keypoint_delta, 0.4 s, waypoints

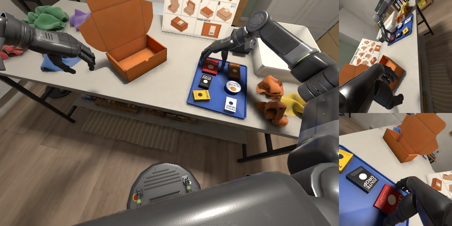R 235 426 516, 0 100 0, -95 0 32, 90, tips 15 -6 125, 21 100 126, 4 99 126, -13 100 122, -27 98 106. L -293 312 335, -9 97 22, -92 0 -40, 42, tips 15 -18 124, 21 -75 125, 4 -75 125, -12 -75 121, -28 -77 109. Base. Camera 1244, 3 88 47, 100 -4 0

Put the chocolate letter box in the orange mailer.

R500513500496501502505500499t500500500m500499500r500500500l500501500 L500500500t500500500i500500500m500501500r500500500l500500500 B500500500
